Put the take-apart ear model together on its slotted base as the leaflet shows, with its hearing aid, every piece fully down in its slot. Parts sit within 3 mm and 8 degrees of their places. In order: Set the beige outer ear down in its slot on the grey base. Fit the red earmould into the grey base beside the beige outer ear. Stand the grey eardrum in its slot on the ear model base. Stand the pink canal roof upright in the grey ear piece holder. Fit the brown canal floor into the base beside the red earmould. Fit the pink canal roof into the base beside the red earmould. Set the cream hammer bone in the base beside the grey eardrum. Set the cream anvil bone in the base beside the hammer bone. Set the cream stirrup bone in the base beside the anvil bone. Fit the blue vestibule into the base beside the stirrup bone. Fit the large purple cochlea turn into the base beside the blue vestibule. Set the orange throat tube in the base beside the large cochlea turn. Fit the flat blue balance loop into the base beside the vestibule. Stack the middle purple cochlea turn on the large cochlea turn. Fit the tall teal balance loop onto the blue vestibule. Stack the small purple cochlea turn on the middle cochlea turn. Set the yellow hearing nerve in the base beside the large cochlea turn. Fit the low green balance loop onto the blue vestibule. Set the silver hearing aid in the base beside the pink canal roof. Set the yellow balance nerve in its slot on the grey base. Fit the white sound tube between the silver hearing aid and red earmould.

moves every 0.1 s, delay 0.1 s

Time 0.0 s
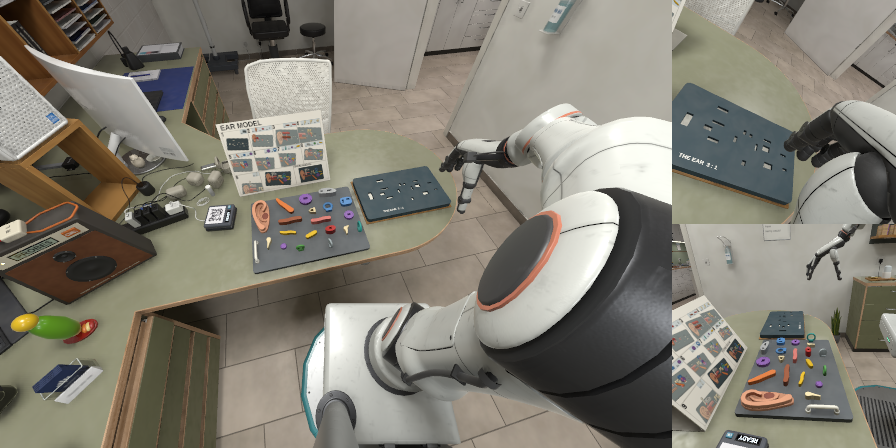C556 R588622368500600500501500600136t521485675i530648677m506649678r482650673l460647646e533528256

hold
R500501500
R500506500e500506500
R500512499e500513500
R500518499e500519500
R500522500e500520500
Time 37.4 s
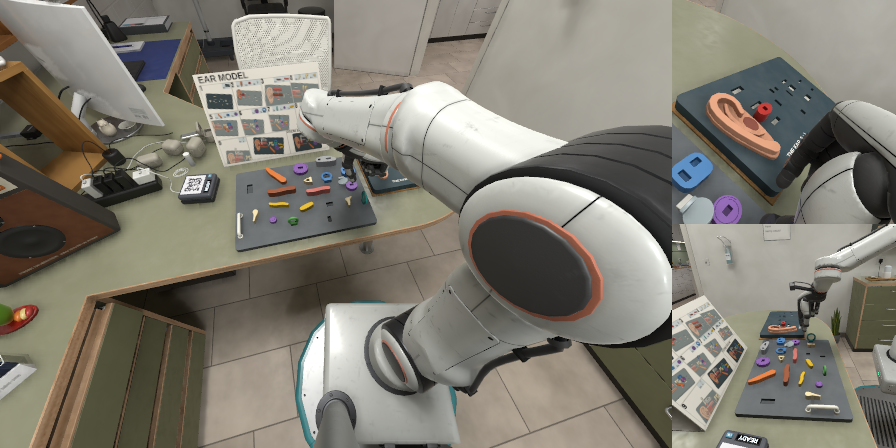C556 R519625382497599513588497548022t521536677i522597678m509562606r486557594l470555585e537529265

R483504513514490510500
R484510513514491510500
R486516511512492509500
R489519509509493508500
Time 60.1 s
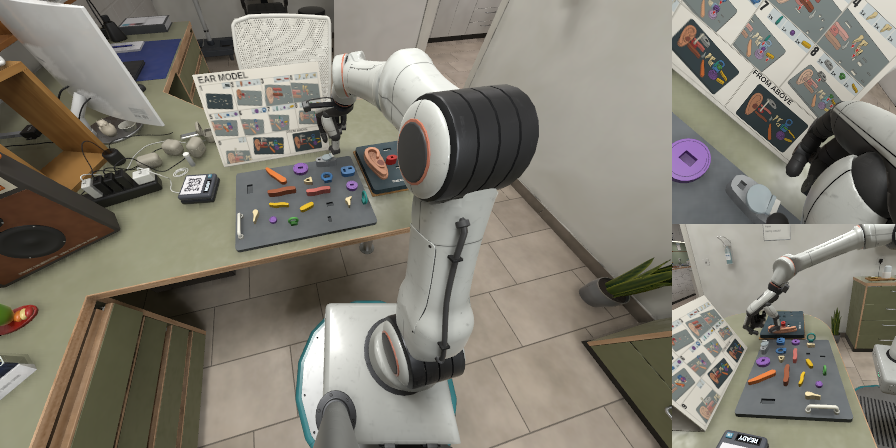C556 R495629418503599490465510593027t523533654i523600656m509562605r486557594l470555584e531537296

hold
Rt500497505i499504507
R501499499t500486516i497518518
Rt500470521i497536520
Rt503461515i500540511
Rt500468505i501524503
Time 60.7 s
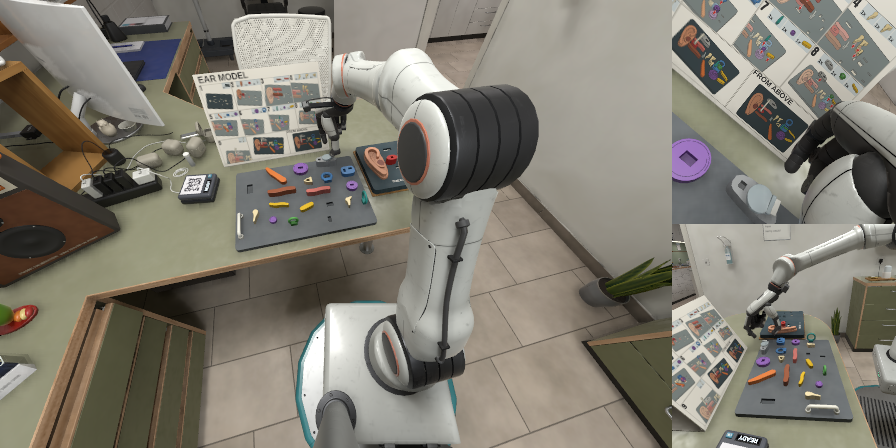C556 R495629418503599490465510593064t523511674i520630677m509562605r486557594l470555584e531537296

Rt498483499i502509499
Rt497494499i501503499
Rt498497499i500503499
hold
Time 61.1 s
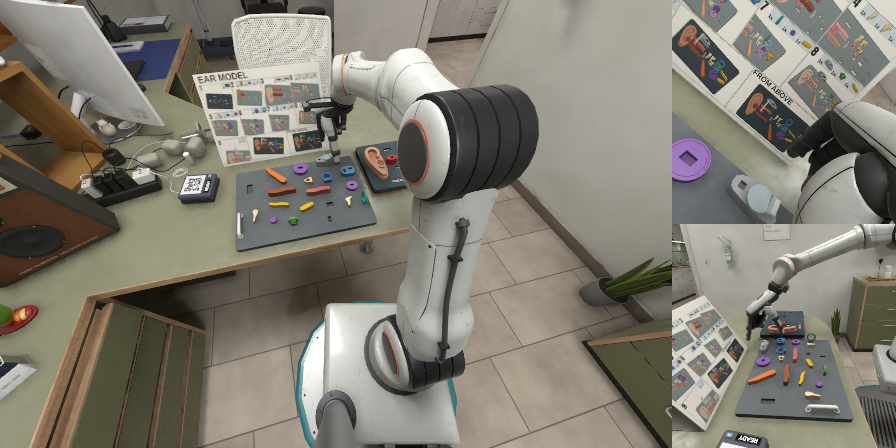C556 R495629418503599490465510593096t522486675i522644678m509562605r486557594l470555584e531537296

Rt500504501i499500500
Rt500512501i500492501
Rt500517501i500488501
R499499499501500497500t499514500i500488500
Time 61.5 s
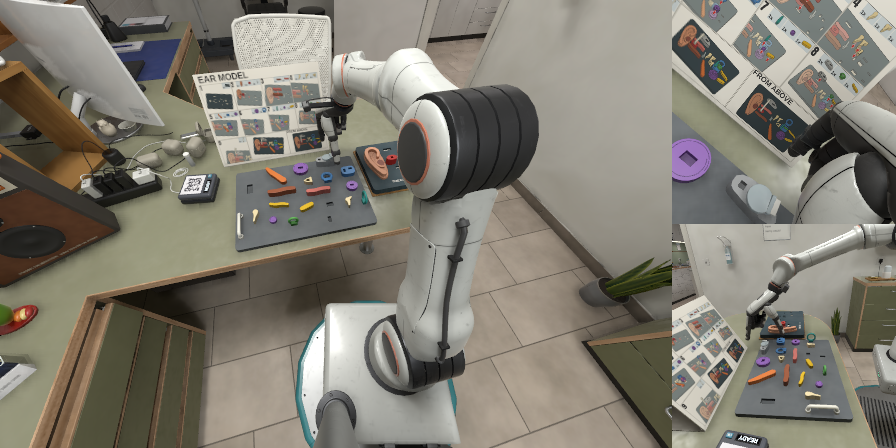C556 R495629418503599490465510593086t522494677i521640678m509562605r486557594l470555584e531537296

R498499499502499493500t500512500i500490500
R497499498504498489500t500513500i500489500
R496499497505498486500t500515500i500489500
R494499497506498484500t500512500i500489500
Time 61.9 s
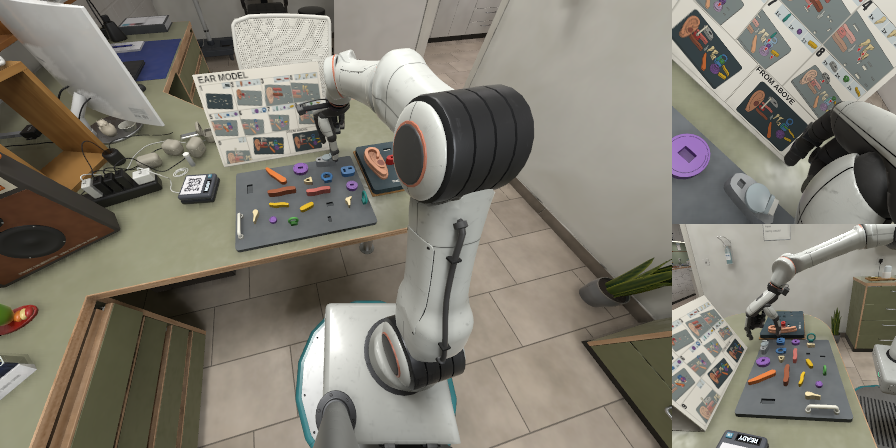C556 R494629418515599494465511593061t522511676i521625678m509562605r486557594l470555584e528537295

R494499498507497483500t500510500i500489500
R494500498507497482500t500509500i500489500
R494500497507497482500t500509500i500488500
R494501497507497482500t500509500i500488500
